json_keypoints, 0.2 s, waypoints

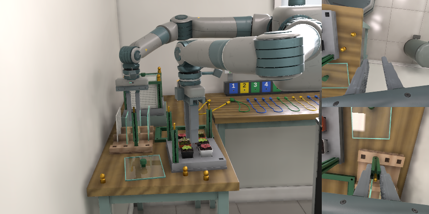R 686 16 147, 0 0 -100, 99 13 0, 20. L 422 388 194, 0 -1 -100, -38 93 -1, 33. Base. Camera 334 1522 586, 15 -96 -25, -99 -14 -5
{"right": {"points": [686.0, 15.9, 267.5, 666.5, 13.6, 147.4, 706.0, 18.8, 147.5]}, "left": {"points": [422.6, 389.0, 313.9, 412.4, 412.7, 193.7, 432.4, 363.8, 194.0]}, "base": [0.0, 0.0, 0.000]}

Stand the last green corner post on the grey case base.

{"right": {"points": [660.0, 28.4, 308.1, 650.0, 27.2, 188.1, 669.8, 30.0, 188.1]}, "left": {"points": [422.2, 389.1, 314.0, 412.0, 412.8, 193.8, 432.0, 363.9, 194.1]}, "base": [0.0, 0.1, 0.000]}
